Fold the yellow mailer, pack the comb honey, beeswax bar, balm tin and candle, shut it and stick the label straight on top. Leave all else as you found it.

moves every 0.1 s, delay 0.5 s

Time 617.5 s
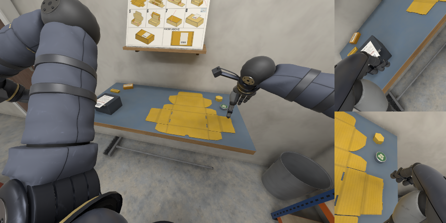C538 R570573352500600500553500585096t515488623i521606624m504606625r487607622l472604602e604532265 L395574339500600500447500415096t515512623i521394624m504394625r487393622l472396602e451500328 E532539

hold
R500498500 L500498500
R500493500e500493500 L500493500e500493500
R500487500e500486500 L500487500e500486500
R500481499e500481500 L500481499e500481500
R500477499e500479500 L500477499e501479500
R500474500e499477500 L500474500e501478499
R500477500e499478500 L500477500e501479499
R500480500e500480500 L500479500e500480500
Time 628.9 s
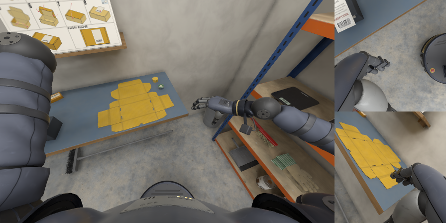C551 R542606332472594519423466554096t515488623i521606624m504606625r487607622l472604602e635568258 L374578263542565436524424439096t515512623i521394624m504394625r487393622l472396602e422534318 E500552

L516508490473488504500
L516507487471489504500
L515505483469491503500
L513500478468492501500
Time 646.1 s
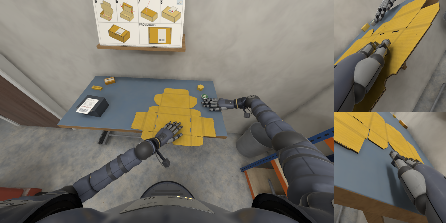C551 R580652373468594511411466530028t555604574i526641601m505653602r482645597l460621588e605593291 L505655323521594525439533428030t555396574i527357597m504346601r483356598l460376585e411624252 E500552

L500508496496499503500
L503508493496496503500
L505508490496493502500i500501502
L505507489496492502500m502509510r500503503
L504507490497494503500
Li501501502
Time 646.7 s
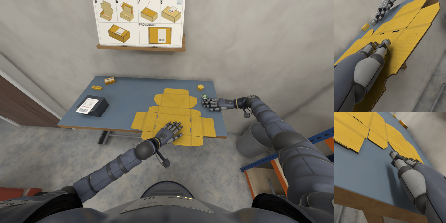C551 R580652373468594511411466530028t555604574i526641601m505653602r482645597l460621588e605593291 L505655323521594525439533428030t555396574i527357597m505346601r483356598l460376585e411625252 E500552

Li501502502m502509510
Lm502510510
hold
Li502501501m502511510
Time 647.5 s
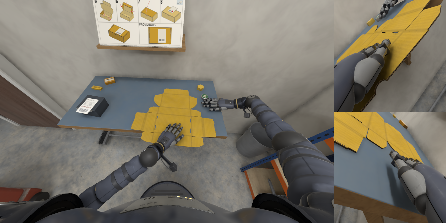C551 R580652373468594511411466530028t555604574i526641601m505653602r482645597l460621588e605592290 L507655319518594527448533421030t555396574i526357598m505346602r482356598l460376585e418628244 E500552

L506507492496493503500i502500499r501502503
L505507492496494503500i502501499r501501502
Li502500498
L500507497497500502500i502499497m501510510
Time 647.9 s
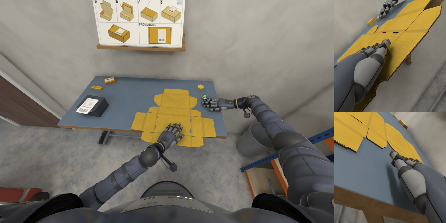C551 R580652373468594511411466530028t555604574i526641601m505653602r482645597l460621588e605592290 L508655319518594528451533420029t555396574i526357598m505347602r482355598l460376585e420629242 E500552

Li503499496
Li503498495r500502503
Li502497494r500501501
Li499500500r500502502
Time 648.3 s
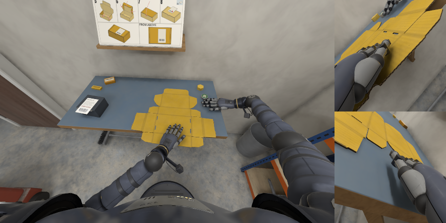C551 R580652373468594511411466530028t555604574i526641601m505653602r482645597l460621588e605592291 L510655317515595528457532416030t555396574i526357598m505346601r483355598l460376585e426630238 E500552

L500504498i498500502r500501501
L500498498i498502504r500501500
R499501499 L497496501497505502500i499502503m501511511
R497502498 L492498509497512501500r500501500
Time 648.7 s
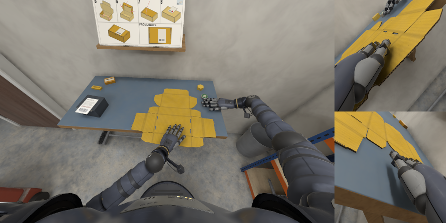C551 R580652373468594511411466530028t555604574i526641601m505653602r482645597l460621588e605593290 L510655317515595529457532416031t555396574i529355593m504346601r482355597l460376585e426630238 E500552

R495503499 L488501515498517501500r500499500
R492504501 L486502517498519501500m501506506
R491506502 L489505514498514501500
R492506501 L494509508498506501500m499504504r500500499
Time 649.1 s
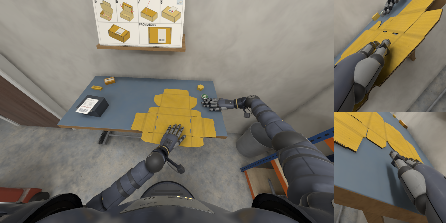C551 R580653372468594511411466530028t555604574i526641601m505653602r482645597l460621588e605593290 L509653317515595527454531417029t555396574i527356596m504349605r482356598l460376585e424630240 E500552

R493504500 L498510502m498504504r500499498
R493502500 Lm497504504
R492502502i501503496 Lm497504505r500499498
R492502503 L499506500m498505505
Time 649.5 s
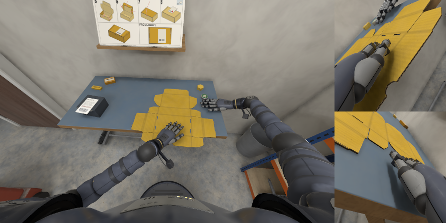C551 R577654372468594511411466530028t555604574i526641601m505653602r482645597l460621588e605594290 L505653323520595524437531429028t555396574i527357597m507351607r482355597l460376585e410624254 E500552

R492502503i501503496 L499505499m498505505
R492501502i500502495 Lm498504504r500499498
R492501502i500502495 Lm498505505r500498497
R492501503i500501497 L499505498
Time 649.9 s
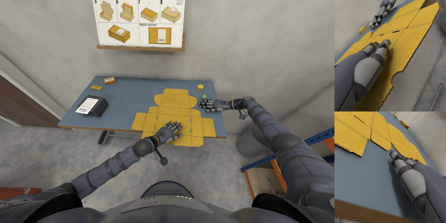C551 R573655373468594511411466530028t555604574i526642600m505653602r482645597l460621588e604595290 L504654324522595523435532431030t555396574i527357597m506347603r482356599l460376585e409623255 E500552

R494501502i500500501e500498503
R497500501i500498504 Lr501498497
Ri500499502 Lm500506506r501499496
Lr501498496
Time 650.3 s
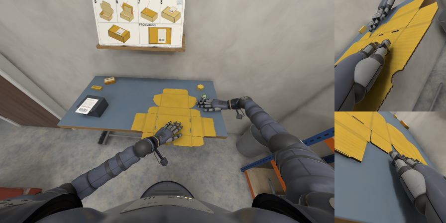C551 R570655373467594511411466530029t555604574i527643597m504653602r482645597l460621588e602596290 L504654323521595523435532431030t555396574i527357597m504347602r482356599l460376585e409623254 E500552

Lr501498495
Lm501506507r500500501
Rm500499501 Li499501501m501507508r500502504
R506499499 Lr500502504
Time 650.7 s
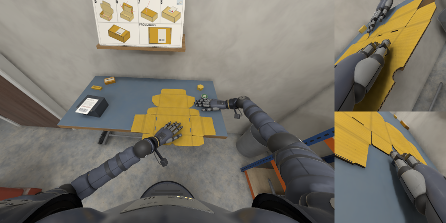C551 R569655374467594511411465530029t555604574i527643597m504654601r482645597l460621588e603595290 L504655323521595523435532431030t555396574i527356596m503346601r482355598l460376585e409623254 E500552

R516496498 Lm501507508
R523493496 L500505498
R524492496 L500505496i500501502m501507508
R518494497 L500505494m502508508
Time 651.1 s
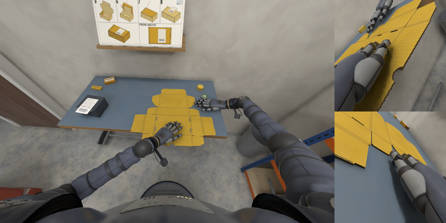C551 R569655374467594511411466530030t555604574i527643597m504654601r482645597l460621588e603595290 L504655323521595523435531431031t555396574i527356596m503346601r483353595l460376585e409623254 E500552

R509497499 L500505493m503507508r500501501
L500505494i501500501m503508508
Li501500500m503509509
L500504497i501501501m503508509r499501500
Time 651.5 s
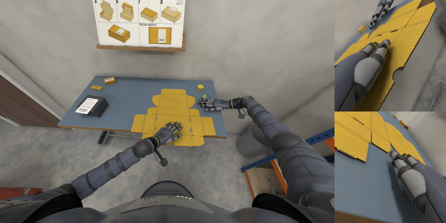C551 R576653372468594511411466530029t555604574i527643597m504653602r482645597l460621588e606593289 L504655322521595523435532431031t555396574i526356596m503345601r483354597l460376585e409624253 E500552

Li501502502m503509509
Li501501501m504509509r500501501
Li501502501m504509509
Li501500500
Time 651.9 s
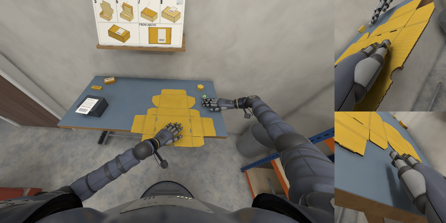C551 R580652372468594511411466530029t555604574i527643597m504653602r482645597l460621588e606593289 L504655321522595523436532430031t555396574i526356596m503346601r483354597l460376585e409624252 E500552

L500507499501501502500
R500499501500500501500 L500511501506501502500i501500499
R500499502 L500512502510501502500i501500499
L500511502511500501500i501500499m503508509
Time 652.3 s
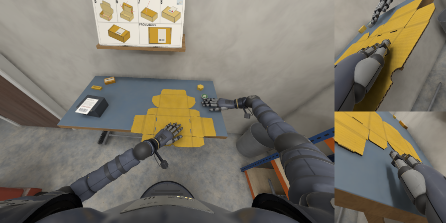C551 R580652372468594511411466530029t555604574i527643597m504653602r482645597l460621588e606593289 L504655321522595523436532430030t555396574i526357598m504347602r482355597l460376585e409624252 E500552

R501501501 L500510503512500501500i501501500m503508508
L500510503512500502500t503501500i501500498
L500509503512500502500t503501501i501499497m502506506
L500509503511500502500i501498495m501504504
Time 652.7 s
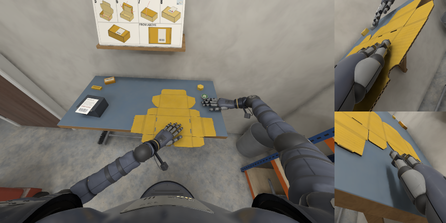C551 R579652372467594511411465530029t555604574i527643597m504653602r482645597l460621588e606592290 L504657322522591535436541435029t555396574i527356597m505348603r482355598l460376585e410625248 E500552

L500509505513500502500t501501502i501497494
L500508507516500502500i501497494m501502502
L500508505513500502500t501502503i500500501m501501501
Lt502503503i499502504m501501500
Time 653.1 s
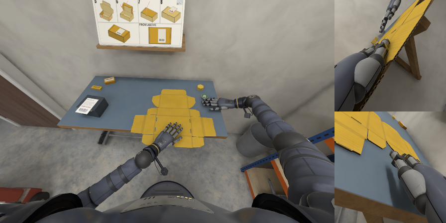C551 R580652373467594511411465530029t555604574i527643597m504653602r482645597l460621588e606592290 L505658325523583550437552443026t555395573i527358598m506351607r482355598l460376585e414627238 E500552

Lm501502502
L499505502t503503503m501501501
hold
L499505502503500502500t501502504m501501501
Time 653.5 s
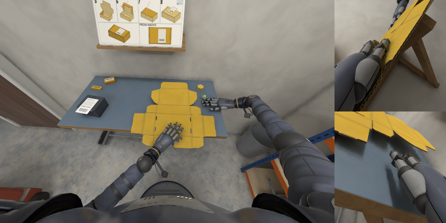C551 R580652373467594511411465530029t555604574i527643597m504653602r482645597l460621588e605592290 L505659327524570567437564456028t554395573i528355594m505349605r482355598l460376585e424629227 E500552

R499501501500501499500 L498505504509500502500t503503504m501501501
R498501501 L497506504509499502500m501500500
R498500500 Lt504503503
R498500500
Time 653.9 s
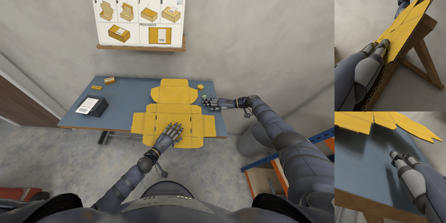C551 R580652373467594511411465530029t555604574i527643597m504653602r482645597l460621588e606592290 L505659327524570567437564456028t554395573i527356596m505348604r482355598l460376585e424629227 E500552

Lt504504503i500501502m501501501
Lt503503503i500502502
Lt504503503i500502502
hold
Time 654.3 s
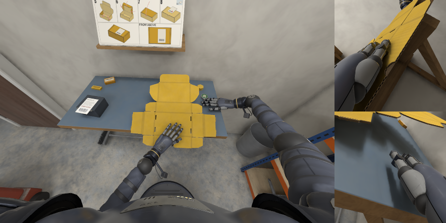C551 R579652373468594512411466531029t555604574i527643597m504653602r482645597l460621588e606593290 L504659329524563574437568463029t555396575i527356596m505347602r482355598l460376585e432630221 E500552

R492500504499498500500 Lt503503503i499502502
R477501511499495500500 L499505502i499502503
R465501516500494500500 L500505502m500502502
R462502517500494500500 Lt504503502i500503503
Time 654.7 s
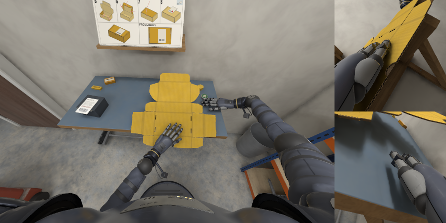C551 R579652372468594512411466531029t555604574i527643597m504653602r482645597l460621588e606593289 L504659329524563574437568463030t555396575i527356596m505347602r482355598l460376585e432629221 E500552

R463502517500494500500 Li500503503
R464502518500494500500
R472501513500495500500 Lt505503501
R486501506
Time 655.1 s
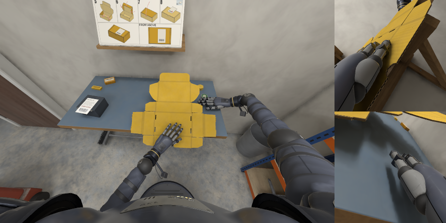C551 R570652376467594509410466526029t555604574i527643597m504653602r482645597l460621588e599592296 L505659329525562574437569463030t555396575i526355596m505346602r482355598l460376585e432630221 E500552

L499504500496499503500i500503503
L500503497490499503500t503503502
R501500501 L500503496485499503500
L498503495483499503500t504503502i500503504
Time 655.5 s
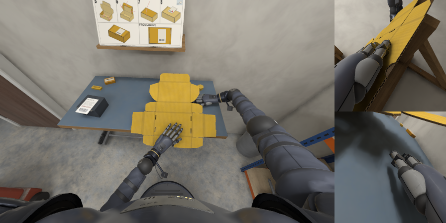C551 R555652383466594506408466518029t555604574i527643597m504653602r482645597l460621588e583588307 L505659329525562574437569463030t555396575i527356596m505347602r482355598l460376585e432630221 E500552

L498503494483500503500t503502502i501503504e467493537
L498502494483500503500e472492537
L498501495483499504500t502502502m499501501
L499500495482500504500t499501502m499501502
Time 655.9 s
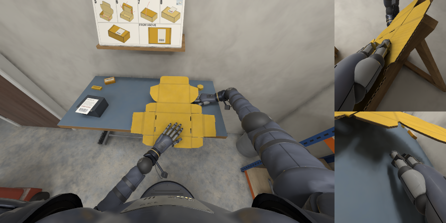C551 R554652383466594506408466518029t555604574i527643597m504653602r482645597l460621588e582588308 L505658327524573564437562453030t556397574i526357596m505348603r482355598l460376585e423629228 E500552

R500497500 L499501495482500503500i500504504
R500492499 L499503495483500503500t497499501
R500486495e526505485 L499506496485500504500t499498499m499502503
R500481490 L499508496488500504500i500505506
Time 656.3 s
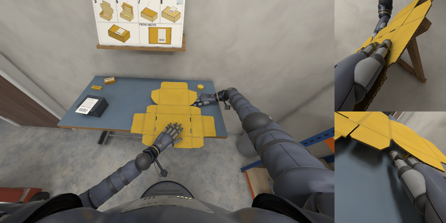C551 R554653383466594506408466518029t555604574i527643597m504653602r482645597l460621588e582588308 L505657323523586545436548440032t557398575i527356596m505346601r482355597l460376585e411626242 E500552

R499480485i500501499 L499509497490500504500t500499498
R498480481 Li500506507m500505507l500501500
R496483478i501502498 Li500507508m500506507
R495488477500498501500 Lm500506507r501504505
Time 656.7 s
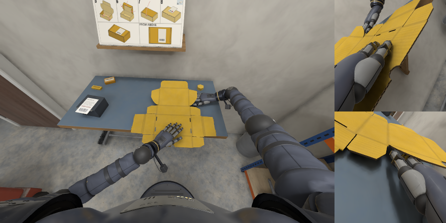C551 R554648381467594506407466518029t555604574i526643598m504653602r482645597l460621588e589590304 L504656321523593528435536433034t556397576i527355594m504342597r482352594l460376584e408623251 E500552

R494492476500497501500 Li500508509m500506507r501504506l500500499
R494494476500497500500i502502498 Lm501507508r501505506
R494497476i503502498e517498483 Li500508509m501508509l501499498
R495499476i503501498 Li500508509m501508509r501505506
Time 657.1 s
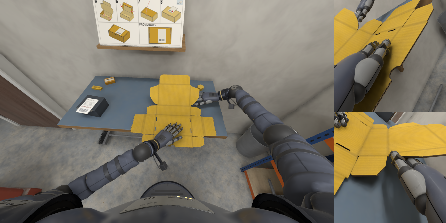C551 R554641374467594506408466518029t555604574i526643597m504653602r482645597l460621588e602592294 L504656320523594525435534432033t555396574i527355594m504343598r482353594l460377586e407623253 E500552

R497502477500498500500i503500500 Lm500509509l500499497
R498503478i503500499 Li501508508m500509510l500499497
R499505480501498500500i503498502 Li501507507m501509510r501503504l500498496
R499508481i503497503 Li501507507m501509510r501504504l499497494
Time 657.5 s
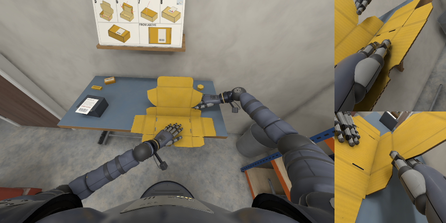C551 R551638362466594505407466516030t555604574i525646595m504653602r482645597l460621588e610592286 L504656321523594525435534432031t556396574i527356596m504345599r482354596l460378587e407623253 E500552

R500510482i503495504 L499512498495500504500i500508508m501510510r501505505l499496493
R500510485i503499499 Ll499497496
R500509489i503500498 Ll499499498
R500508492i503501497 Lm500510510r501505505
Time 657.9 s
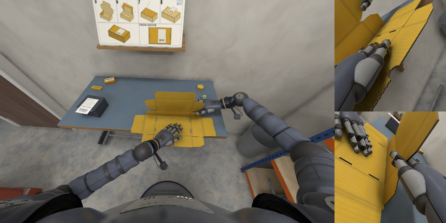C551 R550639353466594505407466514030t555604574i526645595m504653602r482645597l460621588e616592278 L505656321523594525436534432031t556396574i527356596m504345600r482354597l461378587e407623253 E500552

R500507493i504501497
R500505495i504500497 Lm500510511l500499499
R500504497i505501496 Lm501511511l500498498
Ri505499498
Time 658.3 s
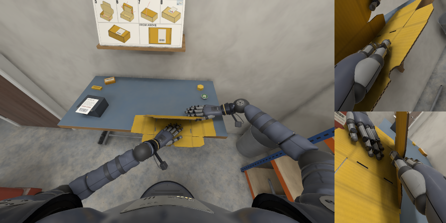C551 R550642347466594505407465514029t556604574i526643598m504653602r482645597l460621587e618593273 L505656321524594525436535432030t556396574i527357597m504346601r482355597l460377585e407623253 E500552

Ri505497500 Ll500498498
Ri506499501
hold
Ri505499503
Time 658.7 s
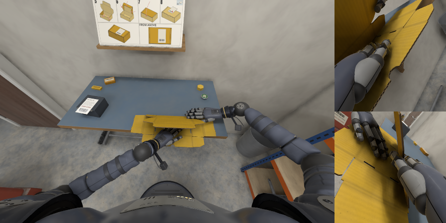C551 R550644344466594505407465514030t556604574i525645594m504653602r482645597l460621587e619593271 L505656321524594525436535432030t556396574i527357597m504346601r482355597l460377586e407623253 E500552

Ri505498504l500503497 Lm501511511r501505505
Ri505497504
Ri505497504 Lm501512512
Ri505495505 Lr501505506
